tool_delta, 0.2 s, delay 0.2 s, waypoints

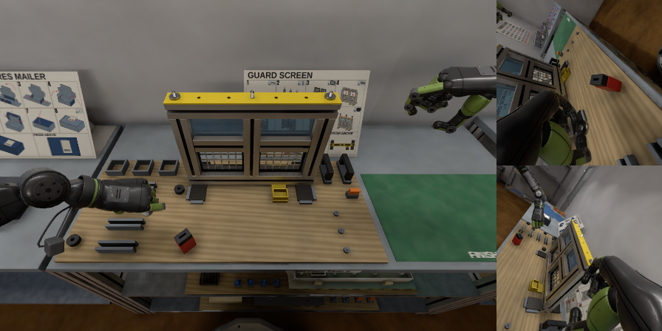R 340 283 363, -32 94 12, -88 -35 32, 25, tips 16 19 106, 17 75 108, 6 44 74, -10 40 66, -22 39 59. L -256 514 302, 1 93 37, -100 3 -6, 9, tips 18 -30 106, 18 -65 107, 6 -44 67, -10 -42 60, -21 -40 54. Base. Head 0 49. Camera 627, 0 75 66, 100 0 0

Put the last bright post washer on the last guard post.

R500500500500500500501t500500500i500500500m500500499r500500500l500500500 L457441439498505490497t500499499i501502498m500500500r500500499l500500500 B501500500
